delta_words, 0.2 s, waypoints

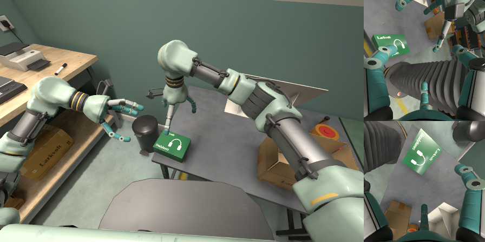R -22 434 402, 0 100 0, 28 0 96, 142, tips 0 -111 126, 65 37 147, -65 37 147. L -170 385 326, 87 50 -1, 50 -87 -1, 122, tips 0 69 147, 60 -35 147, -60 -35 147. Base. Head 3 50. Camera 686, 0 77 64, 100 0 0

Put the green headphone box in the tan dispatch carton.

R left 5 down 62 away 8 cw 4t500500500i500500500m500500500 L right 0 close 1t500500500i500500500m501500500 B500500500
